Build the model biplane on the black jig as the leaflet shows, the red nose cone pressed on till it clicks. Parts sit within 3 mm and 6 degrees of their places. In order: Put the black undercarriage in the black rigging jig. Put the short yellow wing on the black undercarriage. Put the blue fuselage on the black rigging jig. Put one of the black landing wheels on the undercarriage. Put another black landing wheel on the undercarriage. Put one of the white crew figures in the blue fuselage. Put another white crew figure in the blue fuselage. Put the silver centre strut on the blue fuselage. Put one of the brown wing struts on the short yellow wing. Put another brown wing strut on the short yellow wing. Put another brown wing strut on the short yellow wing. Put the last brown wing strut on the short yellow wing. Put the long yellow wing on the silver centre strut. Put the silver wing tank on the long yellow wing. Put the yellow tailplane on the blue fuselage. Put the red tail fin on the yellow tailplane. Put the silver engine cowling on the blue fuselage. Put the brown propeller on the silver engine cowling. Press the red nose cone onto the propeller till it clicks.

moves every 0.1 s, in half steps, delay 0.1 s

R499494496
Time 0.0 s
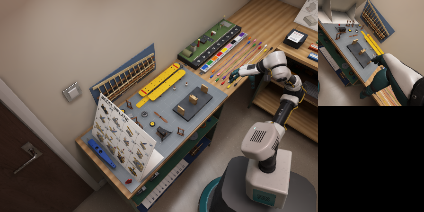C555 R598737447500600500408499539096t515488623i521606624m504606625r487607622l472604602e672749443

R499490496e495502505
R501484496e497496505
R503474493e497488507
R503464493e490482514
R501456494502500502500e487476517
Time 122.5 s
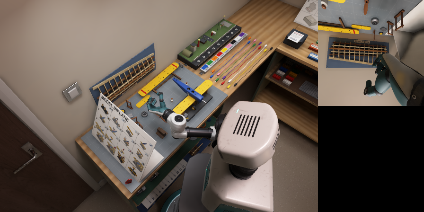C555 R479740436469457585430571510029t516516607i516577608m506544574r490540566l479539560e584754381

R465526529471508520500
R461532532467508520500
R461536530465508521500
R461538530463508519500
R462542527463508519500
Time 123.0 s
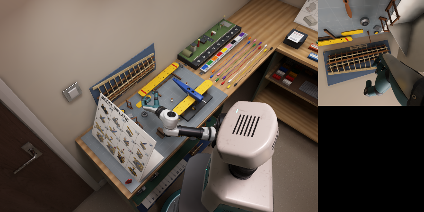C555 R470749444480478596420560497029t516516607i516577608m506544574r490540566l479539560e572758380

R462544525463508519500
R461546521462510517500
R461544519462510517500
R460546515464510515500
R460548514462510515500
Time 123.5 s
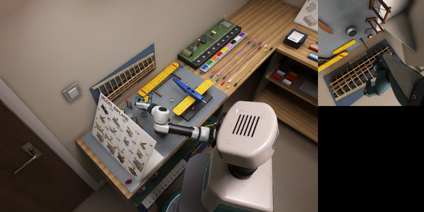C555 R461762450489507599411544487029t516516607i516577608m506544574r490540566l479539560e559760381

R461546509462510515500
R461546507462510515500
R460546503462510513500
R457546500462510513500
R457542496462510513500
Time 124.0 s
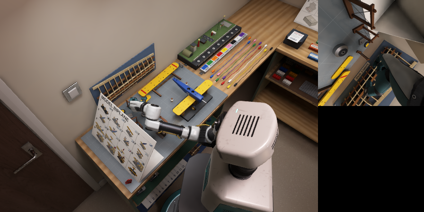C555 R451775452495538592406529483029t516516607i516577608m506544574r490540566l479539560e546759381

R454542494462510513500
R453538490462510513500
R453538486462508513500
R450534483461508511500
R447528479461510511500
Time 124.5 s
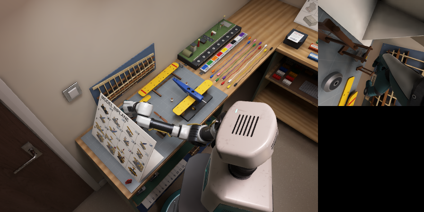C555 R439787449496565576402513484029t516516607i516577608m506544574r490540566l479539560e534756381

R447524477461510511500
R447520477463508511500
R454518482469506510500
R464516490477504508500
R481516497487502505500
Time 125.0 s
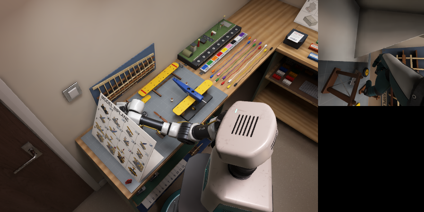C555 R427794444495584555401502488029t516516607i516577608m506544574r490540566l479539560e521751382

R492512503
R500506502
hold
R502496498
hold
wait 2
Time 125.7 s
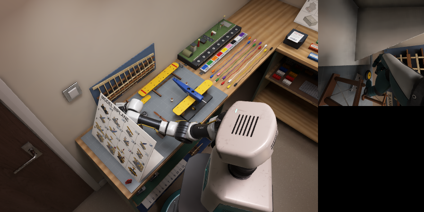C555 R426796445494585553401501489029t516516607i516577608m506544574r490540566l479539560e520750382

hold
hold
R504494497
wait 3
R501502508500502500500
R501510516
R500516520500502502500
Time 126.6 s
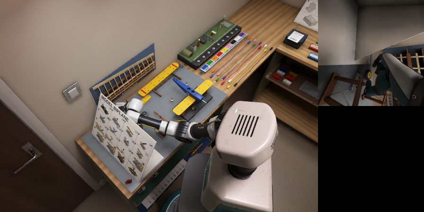C555 R426797447495585553401501489029t516516607i516577608m506544574r490540566l479539560e519750383

R497520519
R499520516
R500516510
R503508504
R504504499
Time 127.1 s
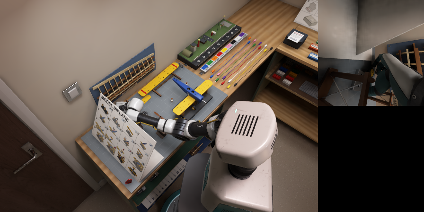C555 R425801450494585553401499490029t516516607i516577607m506544574r490540566l479539560e517748385

hold
hold
Rt502512499i501489500
Rt500502500i500498500l500500499
Rt501505499i501495499m500500497r500500498l500500498
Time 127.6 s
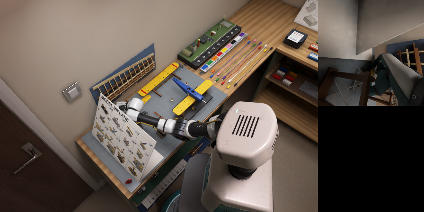C555 R425801451494585553401499490020t516523606i517572607m506544574r490540566l479539560e516747385

Rt500502499i500497499r500500497l501500497
Rm500500497
Rm500500497r500500497l501501497
Rt500502500i500496500m500500497r500500497
Rm500500497l500500498
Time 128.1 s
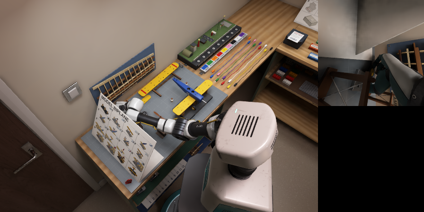C555 R425801451494585553401499490019t516524606i517572607m506544569r490540562l479540555e517747385

Ri501495500m500500497r500500497l500500498
Rm500500497l500500498
R505500495m500500497r500501498
R505498493m500501498l500501499
R506490489t501502499r499502499
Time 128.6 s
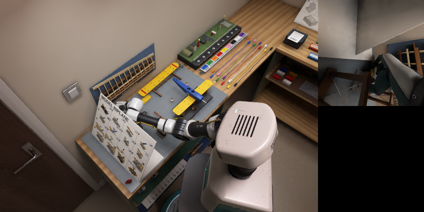C555 R425801451494585553401499490018t516524606i517570607m506544565r491540558l479540553e517748385

R505480485t501503499
R513462483500504500500t501502500i500498500m500500502r499501501l500500501
R523448482500508500500
R540436485500514498500m500499502r500500502
R553426488500520498500t500503499m500499502l501500501
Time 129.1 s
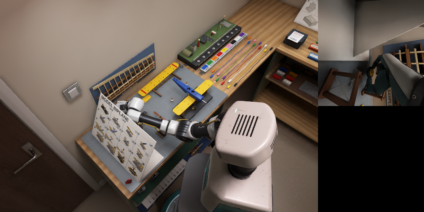C555 R430793447497585553400500495018t517524607i517570608m506544567r490542559l478541554e523751384

R570420495498528498500
R582418501498532498500
R586416504498534498500
R587416506500534498500
R578426506500530498500
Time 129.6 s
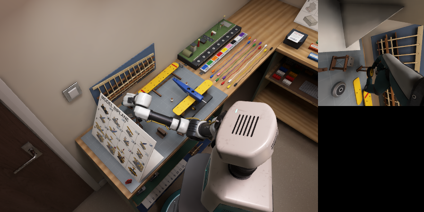C555 R449774448511586550402500520018t517524606i517570608m506543568r490542560l479541554e537754389

R566438504500526498500i500497499
R549452503497520496500
R535464502500514498500
R518478501500508498500
hold
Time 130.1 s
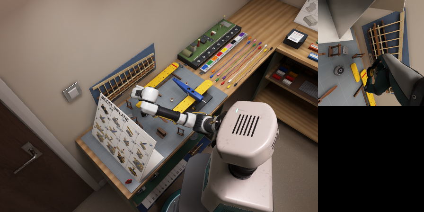C555 R461764449519586547406502535018t517524606i517570608m506543568r490542560l479541554e544752394

hold
hold
hold
hold
B499499499
B495496496
